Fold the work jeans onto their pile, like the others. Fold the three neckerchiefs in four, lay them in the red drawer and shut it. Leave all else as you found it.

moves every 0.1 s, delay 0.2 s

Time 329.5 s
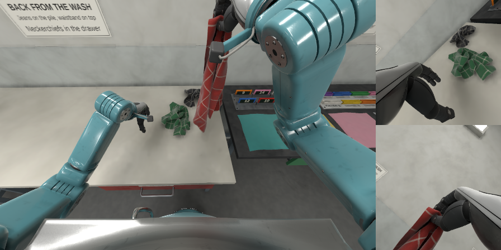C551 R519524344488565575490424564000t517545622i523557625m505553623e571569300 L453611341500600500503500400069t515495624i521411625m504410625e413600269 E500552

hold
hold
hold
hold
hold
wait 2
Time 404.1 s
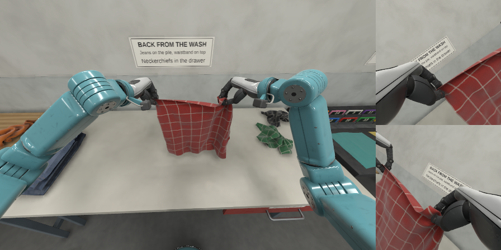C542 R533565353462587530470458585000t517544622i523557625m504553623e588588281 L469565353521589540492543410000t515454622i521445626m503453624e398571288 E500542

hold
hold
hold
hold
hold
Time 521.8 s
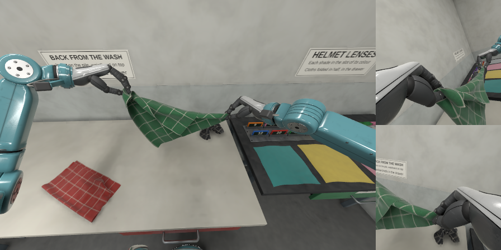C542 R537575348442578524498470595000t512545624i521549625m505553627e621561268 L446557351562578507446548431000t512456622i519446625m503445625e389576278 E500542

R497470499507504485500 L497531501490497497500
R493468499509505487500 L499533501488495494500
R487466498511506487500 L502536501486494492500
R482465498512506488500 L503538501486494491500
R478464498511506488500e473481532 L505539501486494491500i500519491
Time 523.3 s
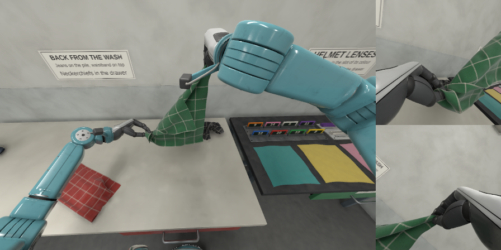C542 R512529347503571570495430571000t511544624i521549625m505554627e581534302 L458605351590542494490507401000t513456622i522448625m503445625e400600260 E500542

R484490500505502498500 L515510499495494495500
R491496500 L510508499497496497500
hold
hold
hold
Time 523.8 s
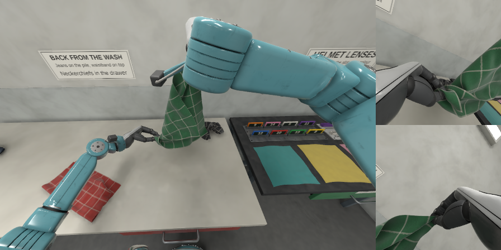C542 R505525348507566575494426567000t511545624i521549625m505554627e573531304 L465610351594534500499501400000t513456622i522448625m503445625e404604257 E500542

hold
hold
hold
hold
hold
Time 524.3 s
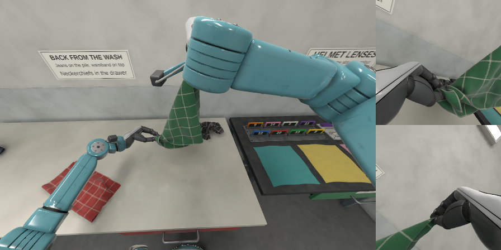C542 R505525348507566575494426567000t511545624i521549625m505554627e573531304 L464610351594534500499501400000t513456622i522448625m503445625e404604257 E500542

hold
hold
hold
hold
hold
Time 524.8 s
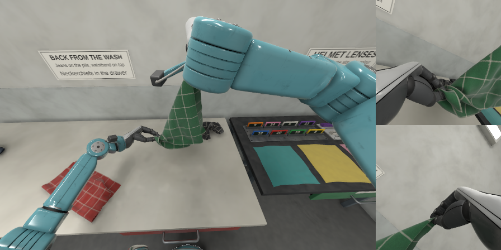C542 R505525348507566575494426567000t511545624i521549625m505554627e573531304 L464610351594534500499501400000t513456622i522448625m503445625e404604257 E500542

hold
hold
L499501500499501500500t506478490i498516493m501509496
L499501501t504487495i499510496m501506497
L499501501t503505500i499496499m501496499
L498500500t502507502i499496500m501498500
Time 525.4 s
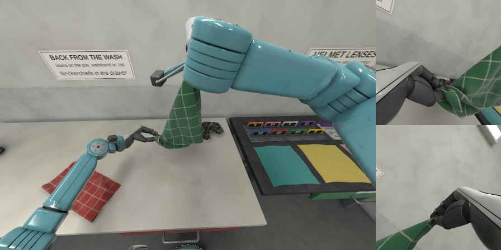C542 R505525348507566575494426567000t511545624i521549625m505554627e573531304 L464610351594534499499500400000t513456622i522447625m503445625e404604257 E500542

Lt503514502i499490500m501492500
L497500500t501510502i500493501m500496501
L497500500t500510500i500491500m500492500
L497500501t500502500i500498501m500498500
L498499501t500506500i500494500m500494500
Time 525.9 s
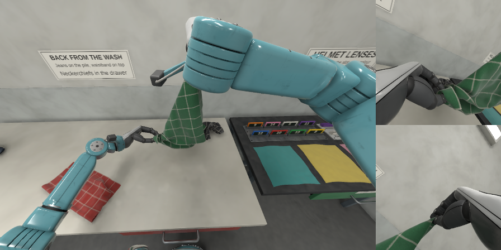C542 R505525348507566575494426567000t511545624i521549625m505554627e573531304 L463610351594534498498500400013t515467624i521439625m504439625e403604257 E500542

L498499500t500502500i500498500m500498500
L497499500t500507500i500493500m500492500
L497499500t500502500i500498500m500498500
L497498500t500506500i500494500m500494500
L497498500t500502500i500498500m500498500
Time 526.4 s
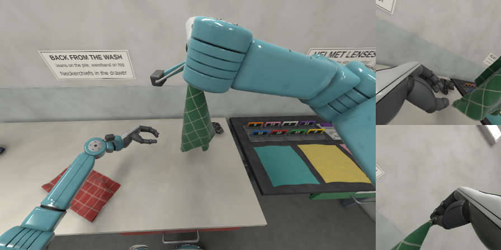C542 R505525348507566575494426567000t511545624i521549625m505554627e573531304 L462610351594534499498500400029t515475624i521431625m504431625e403603257 E500542

L498498500t500506500i500494500m500494500
L498499500t500505500
hold
hold
hold
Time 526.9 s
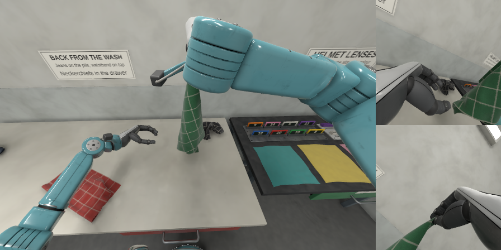C542 R505525348507566575494426567000t511545624i521549625m505554627e573531304 L461609351594534498498500400042t515481624i521424625m504424625e402603257 E500542

hold
hold
hold
hold
hold
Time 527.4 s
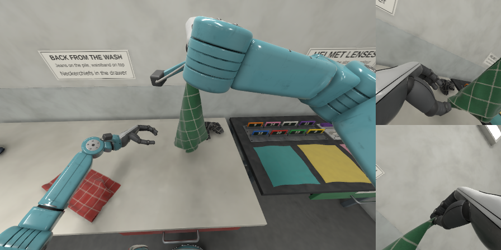C542 R505525348507566575494426567000t511545624i521549625m505554627e573531304 L460609351594534498498500400044t515483624i521424625m504424625e402603257 E500542

hold
hold
hold
hold
hold
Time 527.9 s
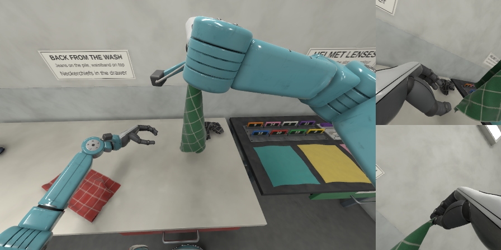C542 R505525348507566575494426567000t511545624i521549625m505554627e573531304 L460609351594534498498500400044t515483624i521424625m504424625e402603257 E500542

hold
hold
hold
hold
hold
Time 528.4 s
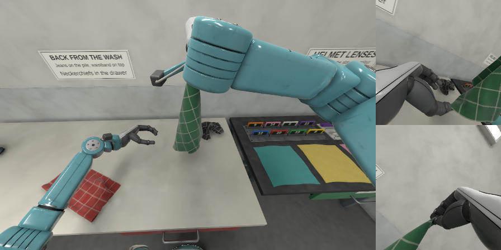C542 R505525348507566575494426567000t511545624i521549625m505554627e573531304 L460609351594534498498500400044t515483624i521424625m504424625e402603257 E500542

hold
hold
hold
hold
hold
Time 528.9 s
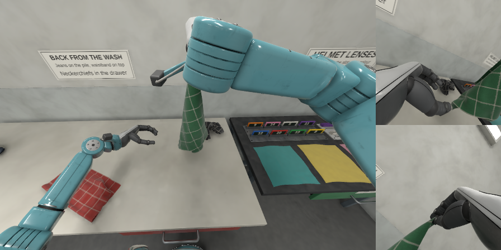C542 R505525348507566575494426567000t511545624i521549625m505554627e573531304 L460609351594534498498500400044t515483624i521424625m504424625e402603257 E500542

hold
hold
hold
hold
hold
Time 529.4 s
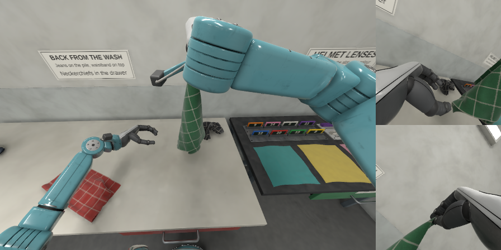C542 R505525348507566575494426567000t511545624i521549625m505554627e573531304 L460609351594534498498500400044t515483624i521424625m504424625e402603257 E500542

hold
hold
hold
hold
hold
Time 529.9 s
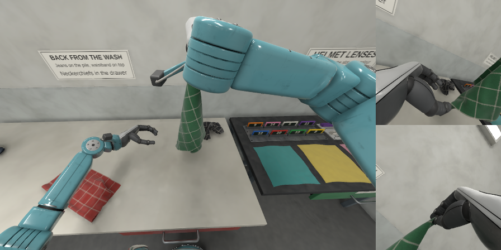C542 R505525348507566575494426567000t511545624i521549625m505554627e573531304 L460609351594534498498500400044t515483624i521424625m504424625e402603257 E500542

hold
hold
hold
hold
hold
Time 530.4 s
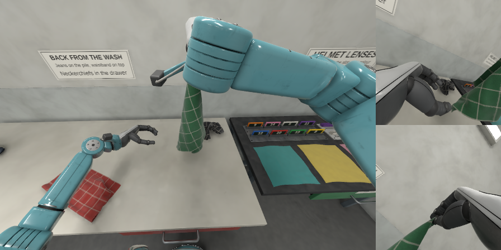C542 R505525348507566575494426567000t511545623i521548625m505554627e573531304 L460609351594534498498500400044t515483624i521424625m504424625e402603257 E500542

hold
hold
hold
hold
hold
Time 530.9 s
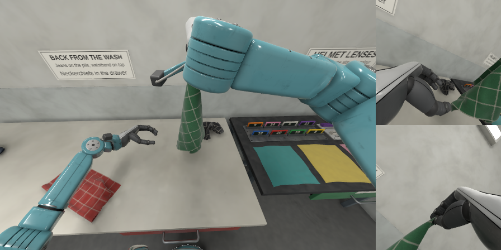C542 R505525348507566575494426567000t511545623i521548625m505554627e573531304 L460609351594534498498500400044t515483624i521424625m504424625e402603257 E500542

hold
hold
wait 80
R500500500500497500500
R500500499500493500500
R502500498499489501500
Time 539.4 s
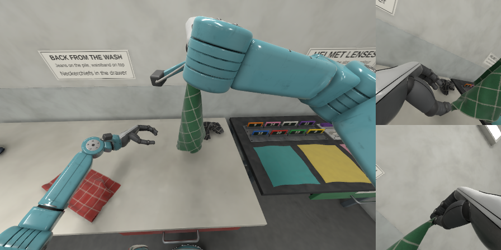C542 R505525348507566575494426567000t511545623i521548625m505554627e573531304 L460609351594534498498500400044t515483624i521424625m504424625e402603257 E500542

R503500498499487501500
R502500499499486501500
R502500499500486501500
R502500499500486501500e524506491
R502500499499486501500
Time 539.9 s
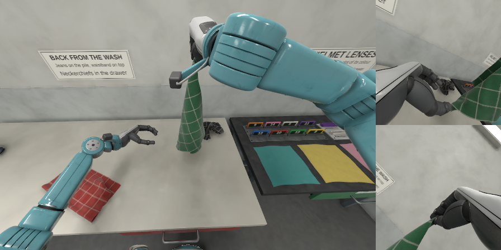C542 R505525347492567574483426565000t511545623i521548625m505554627e583535302 L460609351594534498498500400044t515483624i521424625m504424625e402603257 E500542

R502499499499485501500
R501500499499485501500
R502501500499486501500
R502500500499486501500
R501500499499485501500
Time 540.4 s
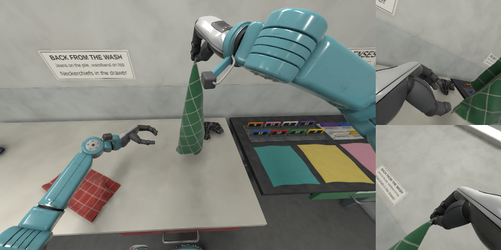C542 R505525346473568568467427560000t511545623i521547625m505554627e595539297 L460609351594534498498500400044t515483624i521424625m504424625e402603257 E500542

R501499499500485502500
R502500500499486502500
R502500500499486501500
R501500500499486501500
R501500500500485501500e511493491
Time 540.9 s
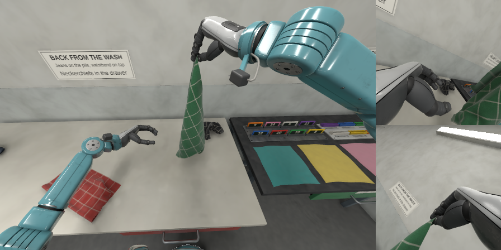C542 R505525346455568558454427550000t510545623i521547624m505554627e603542292 L460609351594534498498500400044t515483624i521424625m504424625e402603257 E500542

R501500500500485501500
R501500499499486501500
R501500500499486501500
R501500501499486501500
R501500501499487501500
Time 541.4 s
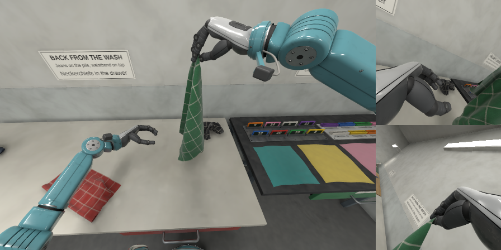C542 R505525345441568544444426538000t510545623i521547624m505554627e608539288 L460609351594534498498500400044t515483624i521424625m504424625e402603257 E500542

R500500499499488501500
R500501499499490501500
R500500500500492501500
R500500500
hold
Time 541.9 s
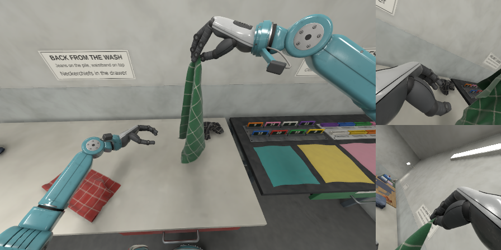C542 R505525344431567528438426525000t510544623i521546624m505554627e605544290 L461609351594534498498500400044t515483624i521424625m504424625e402603257 E500542

hold
hold
hold
hold
hold
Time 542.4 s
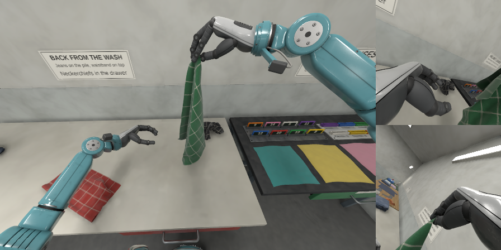C542 R505525344430567527438425523000t510544623i521546624m505554627e605545290 L460609351594534498498500400044t515483624i521424625m504424625e402603257 E500542

hold
hold
hold
hold
hold
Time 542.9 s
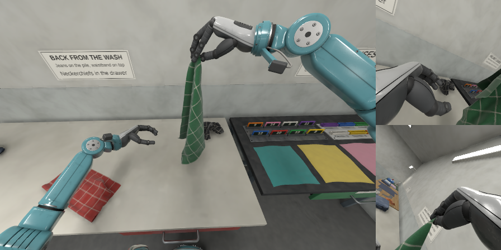C542 R505525344430567527438425523000t510544623i521546624m505554627e605544290 L460609351594534498498500400044t515483624i521424625m504424625e402603257 E500542

hold
hold
hold
hold
hold
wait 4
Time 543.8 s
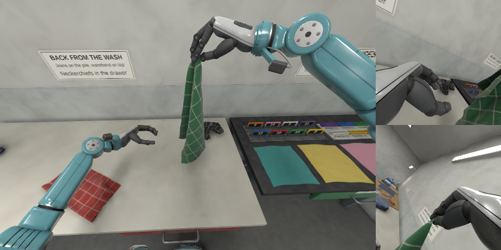C542 R505525344430567527438425523000t510544623i521546624m505554627e605544290 L460609351594534498498500400044t515483624i521424625m504424625e402603257 E500542

hold
hold
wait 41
L506495499501499500500
L513491497502498500500t500498500
L519487495503497501500t500499500i500501500m500501500
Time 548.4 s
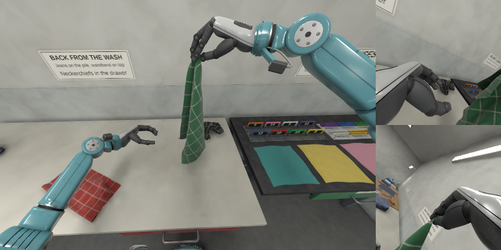C542 R505525344430567527438425523000t510544623i521546624m505554627e605545290 L461609351594534499499500400044t515483624i521424625m504424625e402603257 E500542

L522486494504496501500t500498500i500502500m500502500
L523485495504496501500t501495500i500503500
L523487495504496501500t500498500i500502500m500502500
L521489496505496501500t500496500i500502500
L519491497505496501500t500492499i500506499m500504499
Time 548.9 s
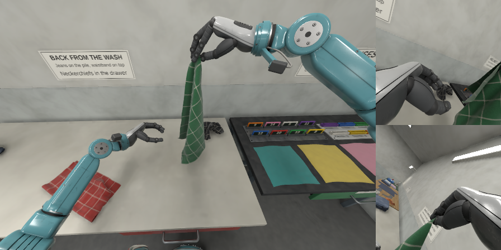C542 R505525344430567527438425523000t510544623i521546624m505554627e605545290 L471603349593536506505506400038t515479624i521426625m504426625e404605255 E500542

L517494497504496501500t500499500i500501500m500501500
L516497498503497501500t500503500
L514499498502498500500
L513499499
L512500500
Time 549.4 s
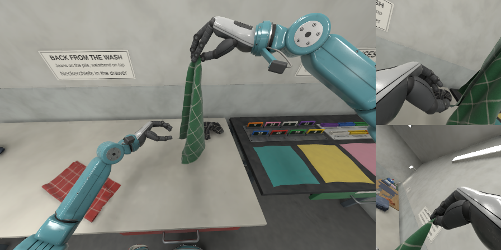C542 R505525344430567527438425523000t510544623i521546624m505554627e605544290 L481599348592537516511514402035t515478624i521428625m504428625e412609253 E500542

L512501501
L512503501
L511503502
L509504502
L509505503
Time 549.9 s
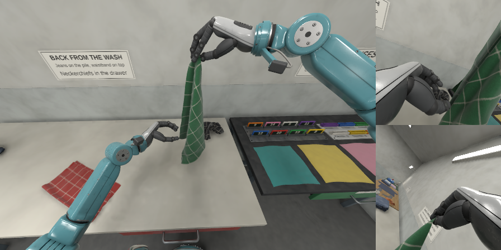C542 R505525344430567527438425523000t510544623i521546624m505554627e605544290 L487600348592536516511514402036t515479624i521428625m504428625e416611254 E500542

L507506503
L505507503
L504506502
L503505502
hold
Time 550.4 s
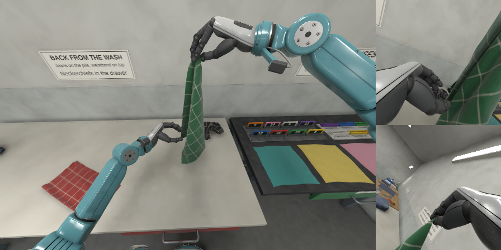C542 R505525344430567527438425523000t510544623i521546624m505554627e605544290 L490603349592536516511514402036t515479624i521428625m504428625e420611255 E500542

L500501501
hold
hold
hold
hold
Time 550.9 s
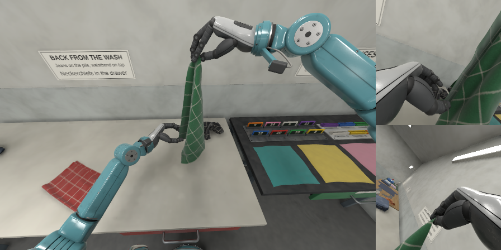C542 R505525344430567527438425523000t510544623i521546624m505554627e605544290 L491604350592536516511514402036t515479624i521428625m504428625e420611255 E500542

hold
hold
hold
hold
hold
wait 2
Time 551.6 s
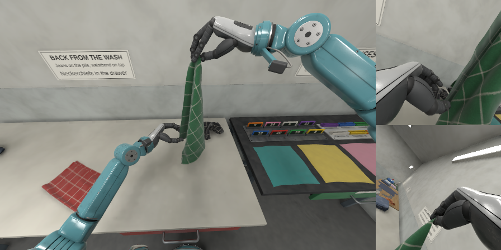C542 R505525344430567527438425523000t510544623i521546624m505554627e605545290 L491604350592536516512514402036t515479624i521428625m504428625e420611255 E500542

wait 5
L500500499t500499500
L500500498t501493499i500504499m500502499
L500499498500500501500t500498500i500502500m500502500
L500499498t500496500i500504500m500505500
L501499498i500503501
L501500498t500497500i500504500m500505500
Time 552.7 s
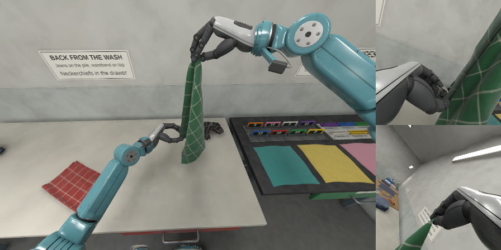C542 R505525344430567527438425523000t510544623i521546624m505554627e605545290 L491603349592537516511514402030t515475624i521430625m504429625e420611255 E500542

L500500498t500497500i500505500m500505500
L500500498t500497500i500506500m500505500
L500499498t500497500m500505500
L501499498t500494500i500505500m500505500
L501499498t500497500i500505500m500505500
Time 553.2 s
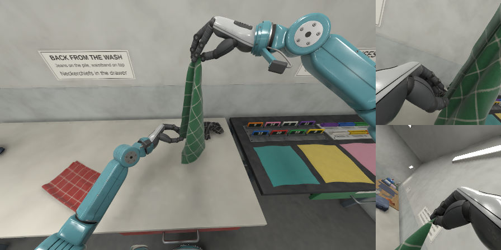C542 R505525344430567527438425523000t510544623i521546624m505554627e605545290 L491603348591537516511514402019t516471624i521438626m504437625e420612254 E500542

L500500498t500497500i500506500m500505500
L500500498t499496500i500506500m500505500
L500499498i500506500m500505500
Lt500496500i500505500m500505500
Lt500496500m500504500
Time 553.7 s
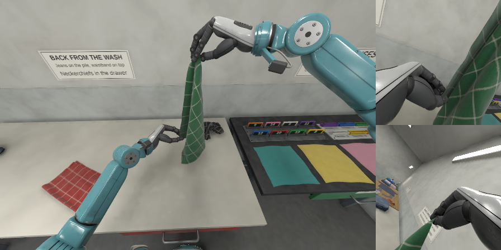C542 R505525344430567527438425523000t510544623i521546624m505554627e605545290 L491603347591537516511514402005t515466624i521445626m504445625e420612253 E500542

Lt500496500i500506498m500505500
Lt500496500m500505500
Lt500495500
Lt501493500
Lt502488496i499507497m500505497
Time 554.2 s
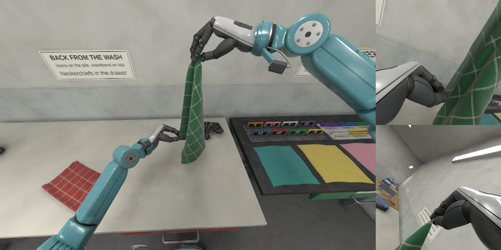C542 R505525344430567527438425523000t510544623i521546624m505554627e605545290 L491603347591537516511514402000t514463625i522450625m504451626e421612253 E500542

Lt503476490i498515494m501509495
Lt504468484i497521490m501512493
hold
Li500521490
hold
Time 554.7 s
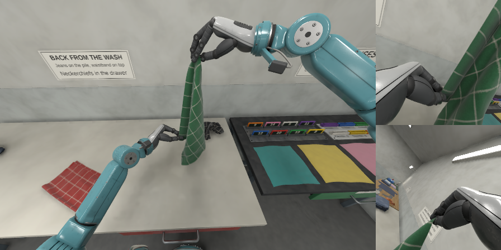C542 R505525344430567527438425523000t510544623i521546624m505554627e605545290 L491603347591537516511514402000t514461625i520451625m505453626e420612253 E500542

hold
hold
hold
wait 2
R505504502498504499500 L493500502501500505500
R510509504496508498500 L485498505502499509500
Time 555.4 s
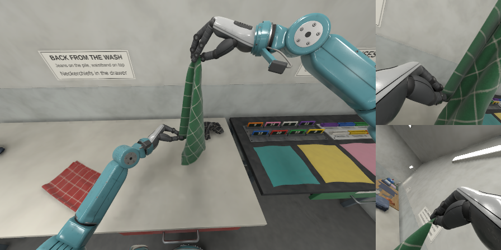C542 R505525344430567527438425523000t510544623i521546624m505554627e605545290 L491603347591537516511514402000t514461625i521452625m506453626e420612253 E500542

R514513507494512497500 L478496507503499513500
R516514508493514497500 L474495508503499516500
R516515508493515497500 L472493508503499516500
R515515508494514497500 L471491508503498516500
R515514508494513497500e509491491 L471486508503498515500
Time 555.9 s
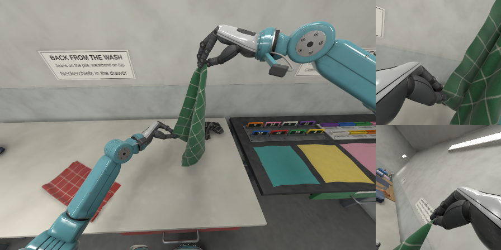C542 R511530347437571532440430539000t510544623i521546624m505554627e610541286 L483602350583552519510519402000t514461625i521452625m506453625e415609256 E500542

R515513508494513497500 L471481507502499514500
R513512507494513497500 L473478507502499514500
R513511507494513497500 L475474506503499514500
R513511507494513498500 L480473506503499513500
R513512507494512498500 L484471506502499513500
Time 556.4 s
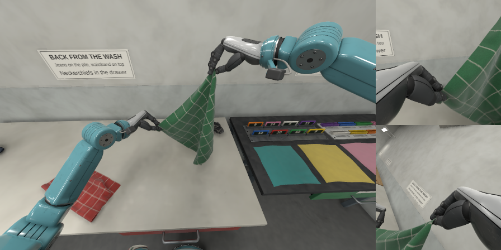C542 R519537351449578537449438559000t510545623i521547624m505554627e614536281 L467594354566571524506526404000t514461625i521452625m506453625e405602263 E500542

R513512508494512497500 L487469506502499513500
R513512508495512497500 L489466506502499513500
R512512507495512497500 L492465506503499513500
R513513507494512497500 L495464506503499514500
R514513508494514497500 L501466506503499515500
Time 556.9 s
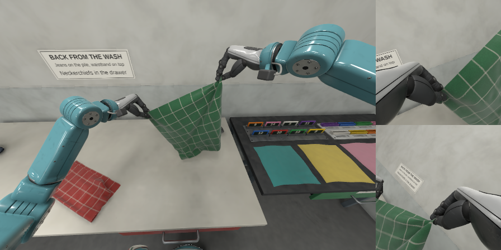C542 R526543355461584539461447576000t510545623i521547624m505554627e614536281 L458579357547583528501532405000t514460625i521452625m506453625e399591274 E500542

R515514509494515497500 L506467507503499515500
R515514509494514497500 L509470507502499514500
R515513508494512497500 L510473506502499513500
R512510506495510497500 L511478505502499511500
R509508505497508498500 L509483504502499509500
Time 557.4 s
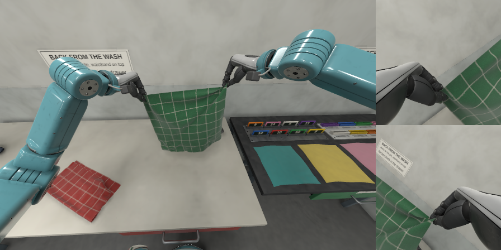C542 R534551359475589537479458588000t510545623i521547624m505554627e613537283 L458562361524591534494536407000t514460625i521452625m506453625e403577289 E500542

R506504503498505499500 L505490502
hold
hold
hold
hold
